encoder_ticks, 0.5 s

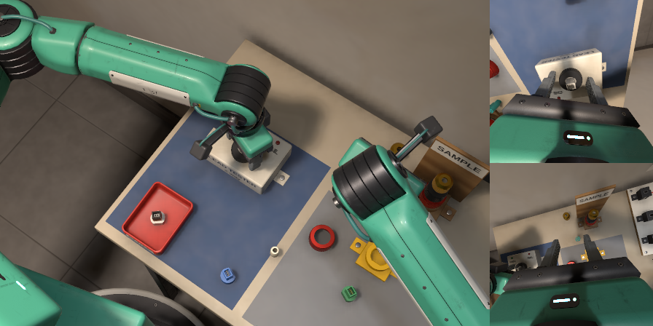R joints 98 79 -75 132 -104 95 69, 489 -393 215, 50 -17 -85, -33 -95 0, 48. L joints 89 -1 -89 87 -92 91 -128, 504 -148 62, 1 0 -100, 60 80 0, 62. Torso joints 515. Camera 76 -312 1152, 34 13 -93, 34 -94 0
3158,2944,1192,3552,861,3129,2837,48,3061,2036,1033,3043,1007,3081,591,62,515

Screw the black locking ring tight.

3159,2943,1192,3552,861,3130,2838,48,3103,2069,1072,3115,1010,3082,629,62,515
